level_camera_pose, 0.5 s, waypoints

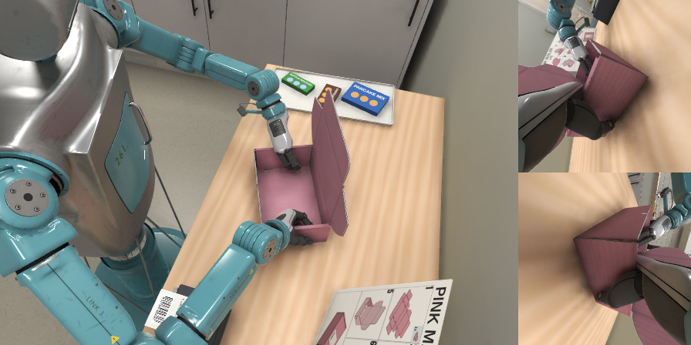R 114 824 399, 69 72 -8, -1 12 99, 3, tips 14 42 124, 20 60 123, 4 60 123. L 88 827 638, 42 91 -3, -14 10 99, 11, tips 16 -40 122, 21 -65 123, 4 -67 123. Base. Camera 848, 0 81 58, 100 0 0
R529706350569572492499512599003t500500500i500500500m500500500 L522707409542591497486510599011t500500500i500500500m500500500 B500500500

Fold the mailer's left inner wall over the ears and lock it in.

R528709349569572491499513599000t506532483i499489495m501494497 L522706408543589485487523596000t504476488i500507498m500503499
